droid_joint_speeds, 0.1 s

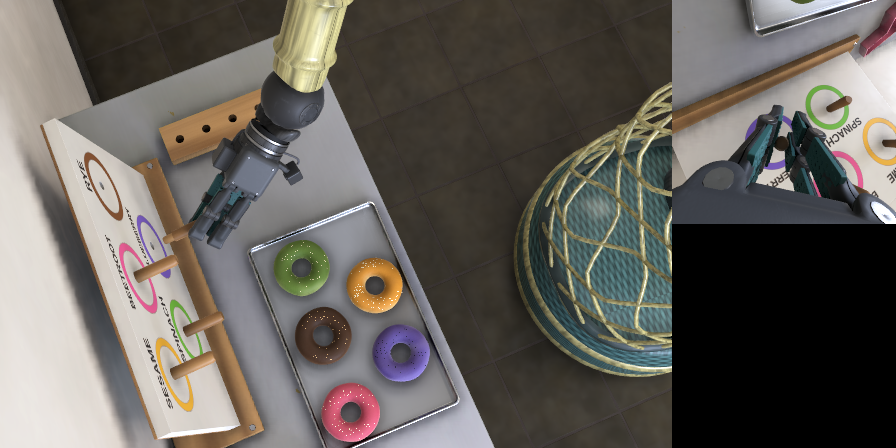R joints 113 26 24 98 -35 25 -145, 909 -138 120, 72 46 -53, 7 71 70, 14. Torso joints 773. Camera 843 234 1428, -8 -24 -97, -95 32 0

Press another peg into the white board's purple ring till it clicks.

[-0.03, -0.01, 0.02, -0.07, -0.03, -0.04, 0.04, 1.00, 0.000]
